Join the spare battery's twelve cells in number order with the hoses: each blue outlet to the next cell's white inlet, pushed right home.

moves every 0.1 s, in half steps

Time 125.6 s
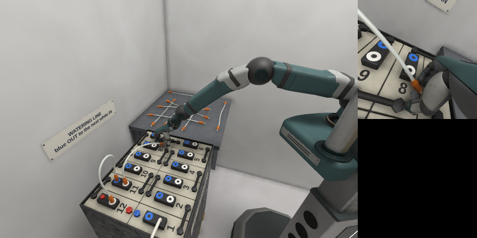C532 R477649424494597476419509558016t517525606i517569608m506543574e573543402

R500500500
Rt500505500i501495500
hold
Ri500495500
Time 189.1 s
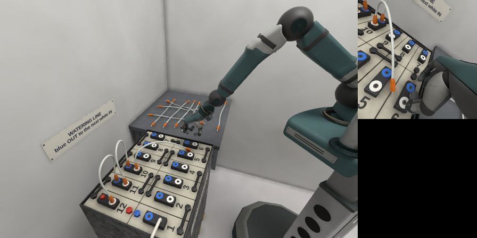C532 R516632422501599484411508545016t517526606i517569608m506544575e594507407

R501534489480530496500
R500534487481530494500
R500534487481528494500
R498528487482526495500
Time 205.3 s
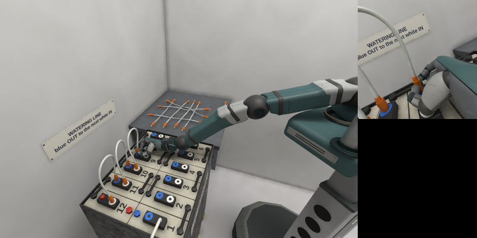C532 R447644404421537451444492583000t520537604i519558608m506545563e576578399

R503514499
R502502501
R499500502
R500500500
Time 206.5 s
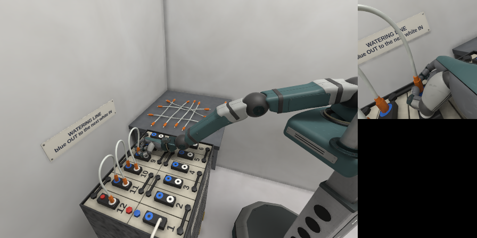C532 R447643404422538451444493583006t519532604i518562608m506545563e576576399

Rt498488503i499510499m500500506
Rt498494502i499506500m500500506
Rt499500500i500501500m500500506
R502494501499500497500m500499505
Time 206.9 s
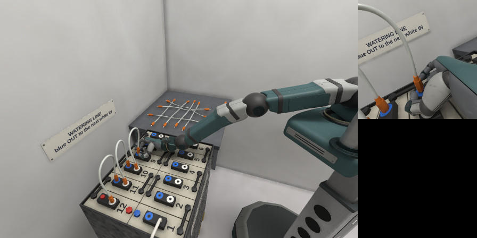C532 R447643404422538451444493583017t517525606i517569607m506544571e576576399

R501486503498500495500i500499500m500499504
R501478503498500492500
R501478503497500489500
R501478503499500490500m500500501
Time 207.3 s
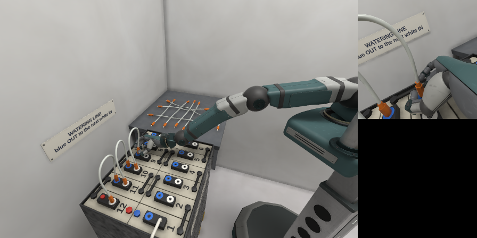C532 R448640404424542450445498583015t517526606i517568607m506543574e575569399

R503484504498500492500
R502490501
hold
hold
hold
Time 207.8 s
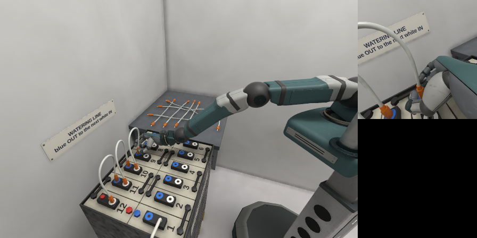C532 R448638405425544450445500583015t517526606i517568607m506543574e574565400

R504496505500500500500t500504500i500495500
R508494507
R506496506
R503498504500500500500t500502500i500495500
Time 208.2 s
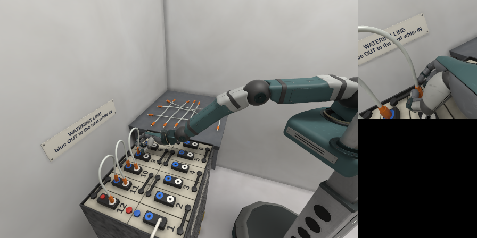C532 R449637405425544451445500584009t517530606i518564608m506543574e574563400

Rt500502500
Rt500499500i501495500
Rt500496500i501495500
Ri501495500
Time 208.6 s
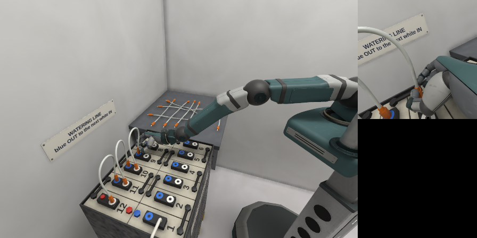C532 R449637406425544451445500584007t517528606i519558608m506543574e574563400

Ri500495500
Ri500495500
Ri500495500
Ri501495499
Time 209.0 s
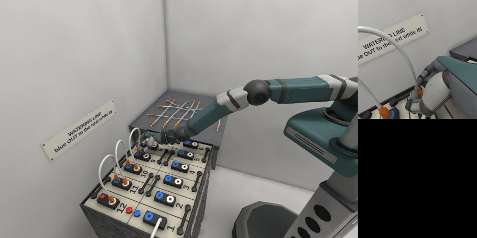C532 R449637406425544451445500584006t517527606i519553608m506543574e574563400

Ri500499500
Rt500507498i501494496m500500499
Rt502517494i503487490m500500497
Rt503525488i505479483
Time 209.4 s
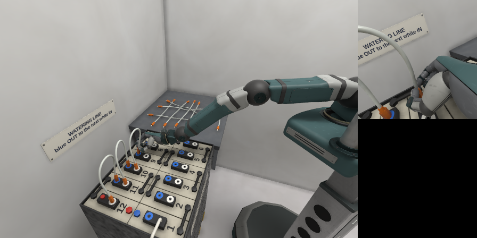C532 R449637406425544451445500584001t518531606i519551607m507543573e574563400

R500500500t503523488m500500497
R494502499t503523486i506478481m500500497
R488502496t503523486i506477480m500500497
R490502497t503525483i506475477m500500497
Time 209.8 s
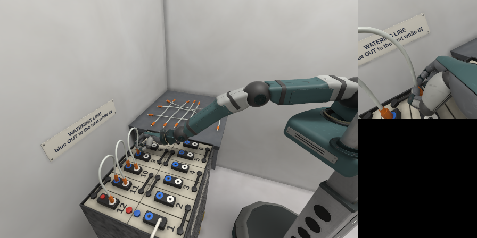C532 R447637405425544450445500583000t518535606i519552608m507543569e574565400

Rm500500497
R500508500i507474477m500500497
R501514498m500500497
R501522498m500500497
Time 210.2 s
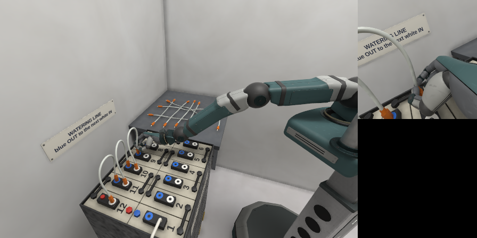C532 R447637405425543450445499583000t518535606i519552608m507543565e574566400

R502528496
R503534495m500501498
R503540495
R505544496m500501499
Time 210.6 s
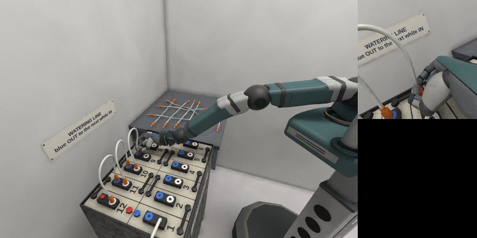C532 R447639405425543450445499583000t518535606i519552608m507544563e575568400

R505546496500500496500
hold
hold
R503518499
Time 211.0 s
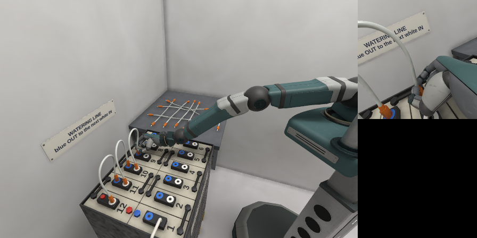C532 R447639405425543450445499583000t518535605i519552608m507545563e575569400

R500502500
R500500500
hold
R500504500
hold
R500500500
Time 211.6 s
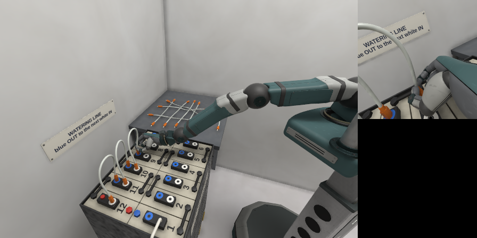C532 R447638405425544450445500583000t518535606i519552608m507545563e574566400

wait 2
Ri507474476
Rt503525483
Rt502519487i505480483m500500502
Rt500506495i501497494m500500504
Rt499492500i498514499m500499509
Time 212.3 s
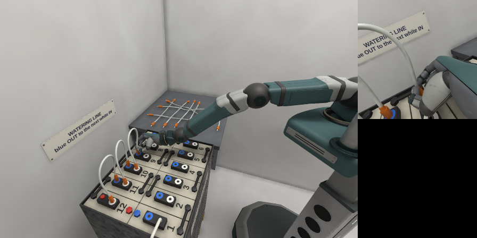C532 R447638405425544450445500583000t518536605i519554608m507544565e574566400

Rt499490501i498518499m500499506
Rt499487503i498518500
Rt499492501i499509500m499500504
Rt500497500i500502501
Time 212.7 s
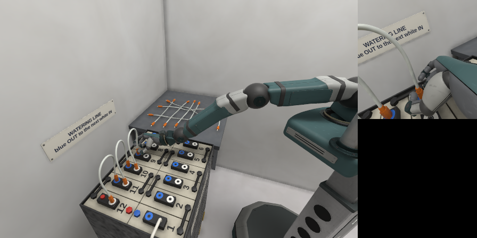C532 R447638405425544450445500583020t517523607i517572607m506543572e574566400

Rt500500499
R512492511502500496500m500500501
R529482522507500492500i500499500
R549466540511502483500
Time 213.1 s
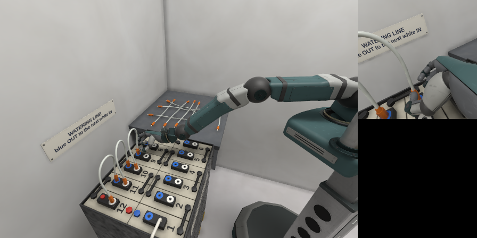C532 R451636408427548452445499583019t517523606i517570608m506543574e574560401

R564456553514500478500
R571450561516500475500
R574450565515500472500
R571450566514500471500
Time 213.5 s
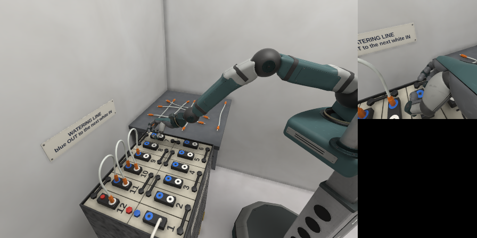C532 R466627421436565458446500584019t517523606i517570608m506543574e578537406

R572452569514500471500
R571452570514498471500
R571452570512498470500
R571454570509498471500
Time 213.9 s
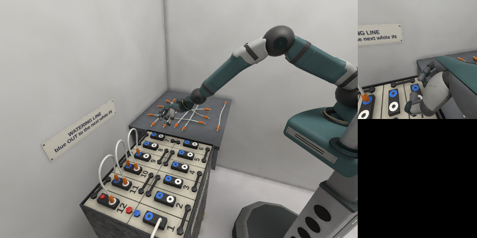C532 R481618435451579464446504584018t517523606i517570608m506543574e587520411

R570454572509498471500
R569454574507498470500
R571454575507496470500
R571454575505496471500
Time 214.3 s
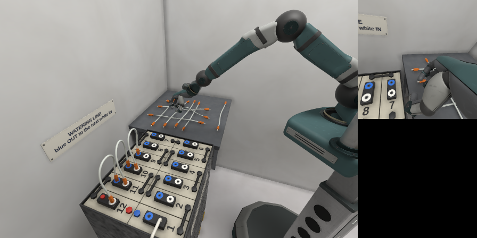C532 R496609450468589468445510583018t517523606i517570608m506543574e595509416

R569456574504496472500
R569456574502496471500
R568456576499496472500
R570456577499496472500
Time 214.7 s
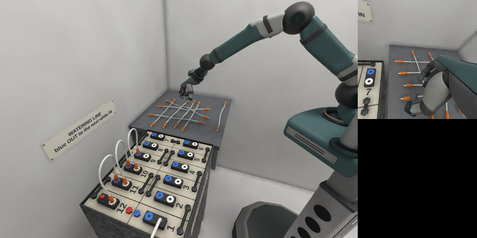C532 R510600464487594468446520582018t517523606i517570608m506543574e603503421

R570456577496496473500
R571456575495496475500
R571458575494496474500
R571458575493496476500
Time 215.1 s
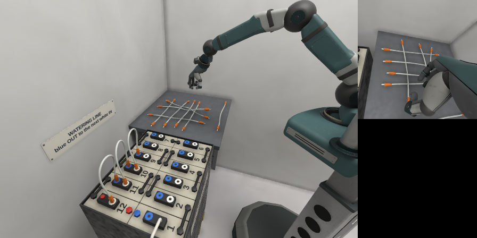C532 R524592477502594465449531580018t517523606i517570608m506543574e608502427

R570458577490496476500
R569458574489494478500
R568460571489494478500
R560466562491496484500
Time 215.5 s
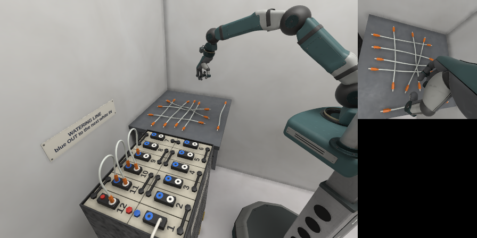C532 R540583494520589459452546575018t517523606i517570608m506543574e610506435

R548474549492500489500
R529484530495500493500
R514492512
hold
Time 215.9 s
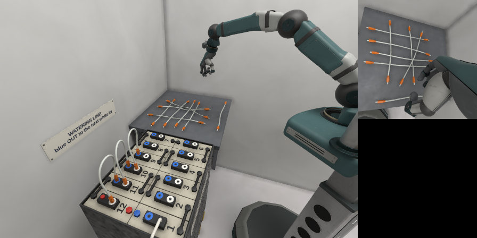C532 R545580499524587456454550574018t517523606i517570608m506543574e611509439

R500500500
hold
B500500493
B500500480
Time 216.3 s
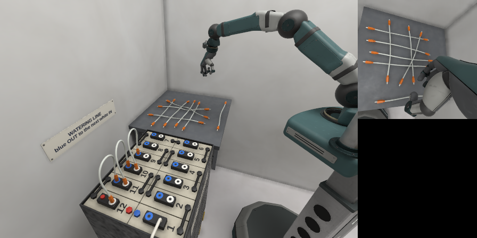C532 R547580500523587456455550574018t517523606i517570608m506543574e611509440

R502500501 B500500462
B500500447
R503500504 B500500435
B500500429
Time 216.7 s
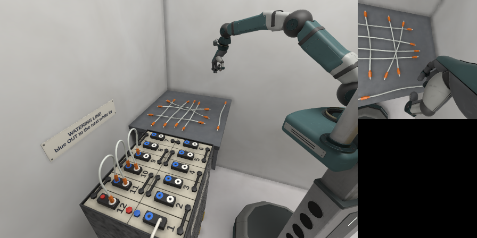C532 R568580517516587453467550580018t517523606i517570608m506543574e621509446

R502500501 B500500428
B500500431
B500500439
B500500452
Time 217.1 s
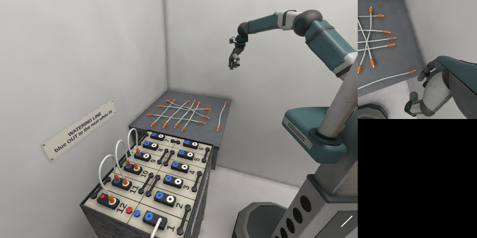C532 R596580533507587450483550585018t517523606i517570608m506543574e635509453

B500500469
R496500498 B500500486
R495500497 B506500504
B517500521
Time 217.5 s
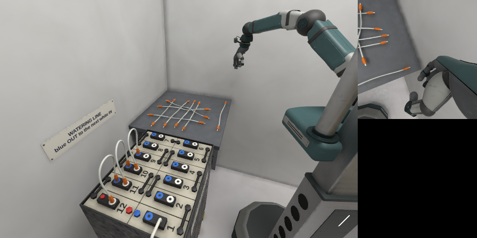C532 R600579535505587451485550585018t517523606i517570608m506543574e639509455

B531501538
R499504506 B543502552
R496502503 B554503564
R496500500 B560504570
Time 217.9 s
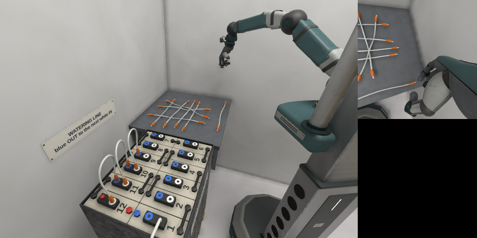C532 R576580542513587452472550582018t517523606i517570608m506543574e629509467

B564504575
B564504575
B561504571
B555504565
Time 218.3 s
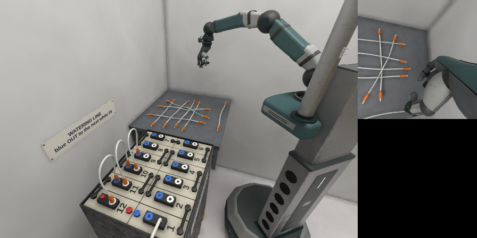C532 R541580546523587455455550574018t517523606i517570608m506543574e609509484

B546503554
B534502539
B521501523
R505498498
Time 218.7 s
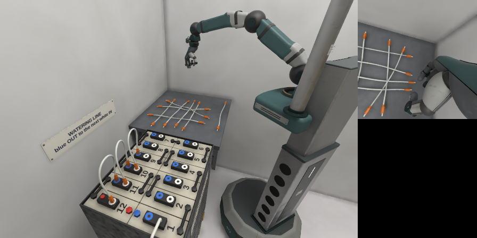C532 R524580545527586458448550569018t517523606i517570608m506543574e596509491

hold
R504498500
hold
hold
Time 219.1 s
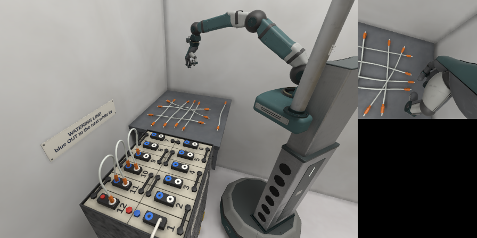C532 R525580545527587458448550570018t517523606i517570608m506543574e596509491

hold
hold
R487518500503504504500
R469538499506508510500
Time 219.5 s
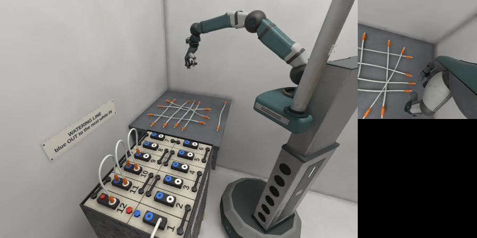C532 R523582545525587458449548571018t517523606i517570608m506543574e595509491

R450562500511514517500
R438574501513518526500
R432582500514520528500
R428584498512520532500
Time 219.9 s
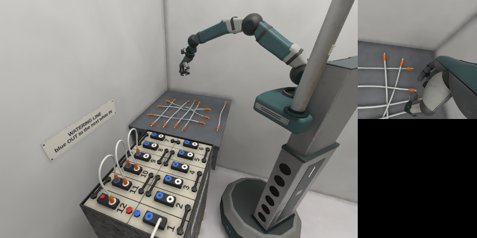C532 R510597545505593464451533580018t517523606i517570608m506543574e592512490

R428584499511520533500
R429584500510520533500
R429586500509520534500
R429588500508520536500
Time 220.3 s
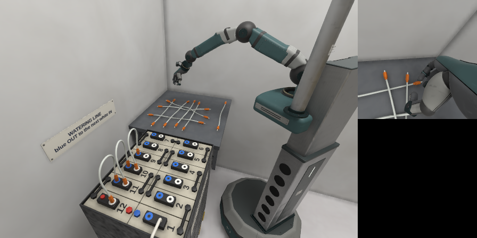C532 R494615546479594471457517588018t517523606i517570608m506543574e586521491

R429588500505518537500
R432588500503518536500
R434590500502518538500
R438590501501516539500
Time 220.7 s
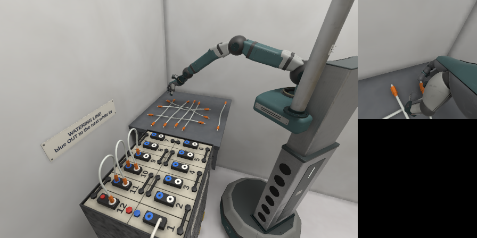C532 R479633546454586477465506594018t517523606i517570608m506543574e579536492

R448584499502514535500
R462574500500510530500
R477556501499508522500
R490538501499506515500
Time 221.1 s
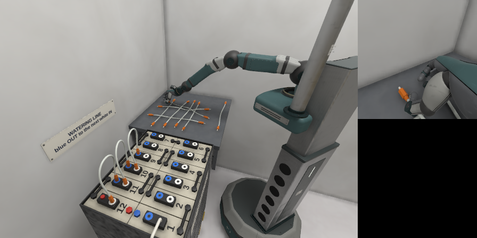C532 R471646546438576481471501596018t517523606i517570608m506543574e575554492

R497520501
hold
hold
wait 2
R501500503
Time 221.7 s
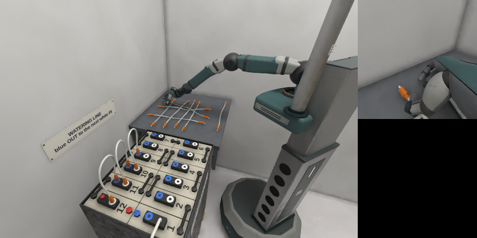C532 R471648546436574481472500596018t517523606i517570608m506543574e575557492

R503500504
hold
hold
hold
R485504494500498500500
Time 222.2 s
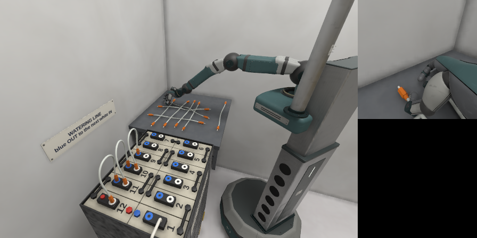C532 R471648546436574481472500596018t517523606i517570608m506543574e575557492

R470510488500496500500
R460522485500496500500
R462528486500496500500
R473532490
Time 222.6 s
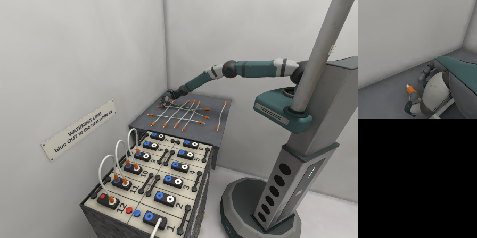C532 R464651544437575479469500595018t517523606i517570608m506543574e574569489

R485530494502498501500
R494524499
R498516499
R500508500
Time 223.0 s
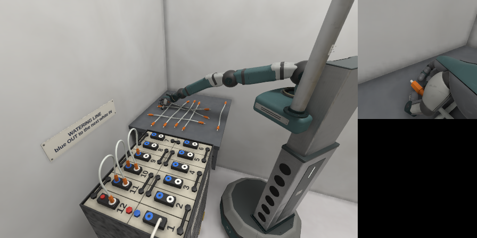C532 R462657543437575479468500595018t517523606i517570608m506543574e576581488

hold
R500500500
hold
Rt500505500i500495500
hold
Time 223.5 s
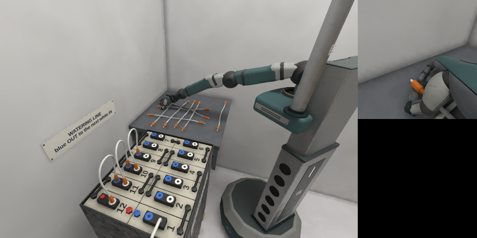C532 R462657543437574479468500595017t517524606i517569608m506543574e576581488

Ri500495500
Ri501495500
Ri501495500
Rt500497500i501495500
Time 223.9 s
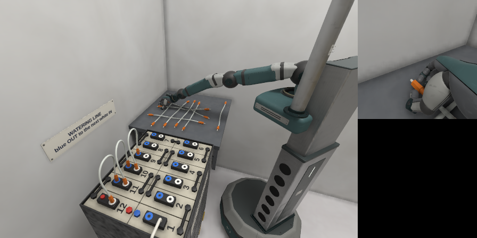C532 R462657543437574479468500595011t517528606i518563608m506543574e576581488

Rt500503498i500496497
Rt501514494i502487492m500500497
Rt503525488i504480486
Rt502519491i503485491m500500497
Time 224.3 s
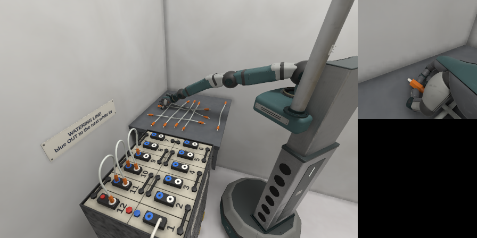C532 R462657543437575479468500595004t518531605i519557605m506544572e576581488

Rt502519492i503487494m500500497
R500494500t501512495i501490496m500500497
R500488500i502489496m500500497
R500482500t499497503i499500504m500500505
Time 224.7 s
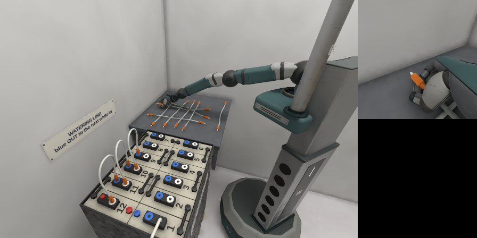C532 R462656543437574479468500595000t518541604i520551604m506544568e576579488

R500482500t499499503
R500488500t499502502
R500494500t500504501i500499501
Rt501505498i501496498
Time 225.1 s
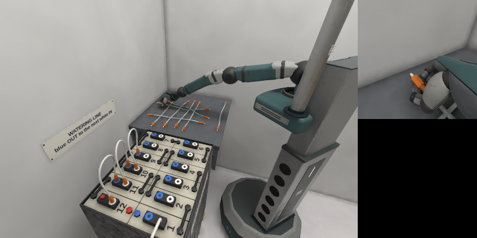C532 R462653543437574479468500595000t517540607i519552608m506544574e575575488

Rt502514490i503486490m500500498
Rt504523482i505478482m500500497
R501500498t505525480i506477480m500500497
R501506498m500500497
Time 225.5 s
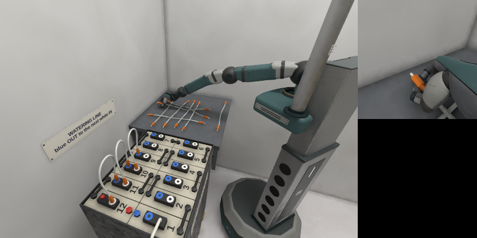C532 R462653543437574479468500595000t517542606i520551607m506544571e575575488

R498516499m500500497
R500518500t504523482i505479482m500500497
R500510500t504522483i505480483m500500497
R501500503m500500497
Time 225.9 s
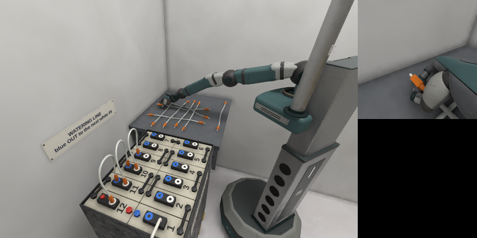C532 R462656543437574479468500595000t517542606i519551607m506544568e576580488

R502500501m500500497
hold
Rm500501498
Rt504519486i504483486m500501500
Rt502506494i501496494m500500502
